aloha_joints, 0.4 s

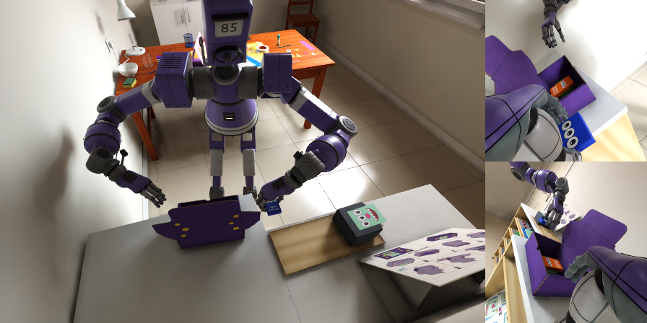R joints 19 69 3 109 117 -57 -63, 417 -270 913, 14 31 -94, 39 86 34, 77, tips 15 1 124, 21 93 125, 4 93 125, -13 94 122. L joints 68 56 -41 114 89 -74 -36, 437 163 911, 0 1 -100, -19 98 1, 43, tips 16 -17 124, 21 -75 126, 4 -75 125, -13 -75 122. Torso joints 415. Base. Camera 893 65 1644, -67 -1 -75, 0 100 -1
[1.184, 0.979, -0.714, 1.985, 1.557, -1.287, -0.626, 0.45, 0.016, -0.017, 0.124, 0.021, -0.075, 0.126, 0.004, -0.075, 0.125, -0.013, -0.075, 0.122, 0.323, 1.204, 0.061, 1.910, 2.041, -1.003, -1.097, 0.80, 0.015, 0.001, 0.124, 0.021, 0.093, 0.125, 0.004, 0.093, 0.125, -0.013, 0.094, 0.122, 0.415, 0.000, 0.000, 0.000]

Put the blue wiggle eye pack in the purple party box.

[1.301, 0.679, -0.852, 1.957, 1.341, -1.331, -0.390, 0.30, 0.017, -0.049, 0.115, 0.021, -0.055, 0.121, 0.005, -0.065, 0.123, -0.012, -0.071, 0.121, 0.321, 1.205, 0.062, 1.911, 2.040, -1.002, -1.097, 0.80, 0.015, 0.002, 0.124, 0.021, 0.092, 0.126, 0.004, 0.093, 0.125, -0.013, 0.094, 0.122, 0.415, 0.000, 0.000, 0.000]
